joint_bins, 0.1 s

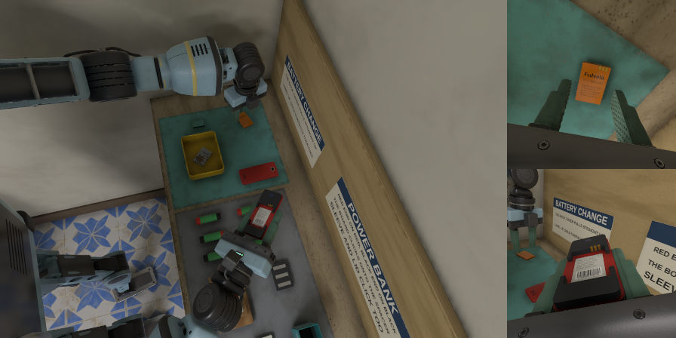R joints 18 8 -23 103 56 -21 114, 521 -34 168, 77 64 0, 59 -71 37, 46. L joints 71 15 -37 34 38 -85 107, 615 304 37, 0 0 -100, 98 19 0, 46. Torso joints 501. Base. Camera 382 -185 797, 22 37 -90, 92 -39 7

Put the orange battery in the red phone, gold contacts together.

128 128 128 128 128 128 128 85 128 126 128 123 128 132 126 107 128 128 128 128
